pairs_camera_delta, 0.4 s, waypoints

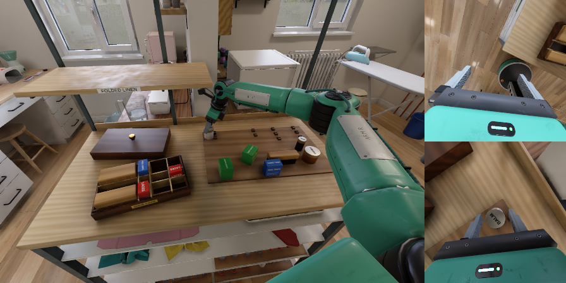R -19 -70 832, -33 65 68, 31 -61 73, 61. L -581 104 302, 0 77 63, 92 -24 30, 110. Base. Head -23 39. Camera 540, 0 -77 -63

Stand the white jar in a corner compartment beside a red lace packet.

R: position x=+1 y=+5 z=+4 rotation rx=-0.1 ry=+0.4 rz=-0.4 | L: position x=+0 y=+0 z=+0 rotation rx=+0.1 ry=+0.0 rz=+0.0 | base forward=+0 left=+0 turn_left=+0.0
